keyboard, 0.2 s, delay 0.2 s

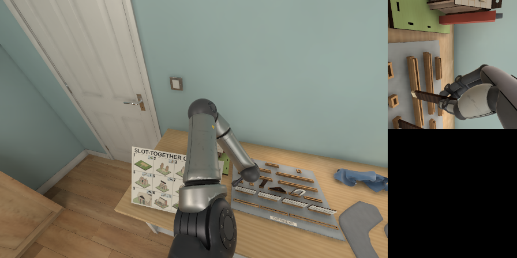R 298 591 365, 57 82 1, -1 0 100, 0, tips 13 33 104, 20 45 105, 5 46 105, -8 35 47. Base. Head -75 40. Camera 713, 0 64 76, 100 0 0

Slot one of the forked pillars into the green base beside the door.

> a18 r4 w11 q9
